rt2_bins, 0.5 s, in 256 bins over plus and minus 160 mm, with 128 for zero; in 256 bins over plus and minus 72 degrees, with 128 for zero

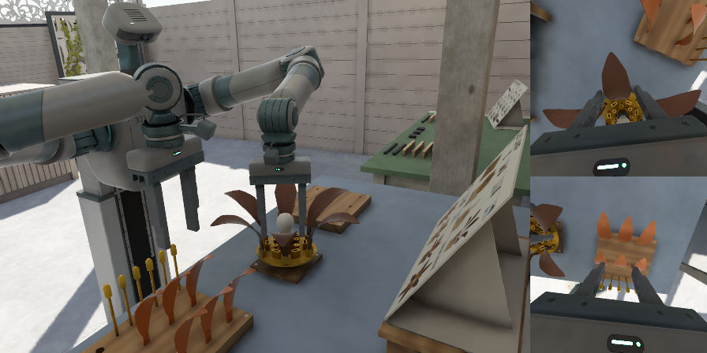R 535 -335 246, 0 0 -100, 0 -100 0, 62. L 606 -98 154, 2 -4 -100, -87 -50 0, 73. Base. Camera 1031 -770 578, -53 77 -34, 83 55 -5

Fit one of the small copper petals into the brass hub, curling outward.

0 112 156 100 128 128 128 147 126 144 168 128 128 128 109 128 128 128
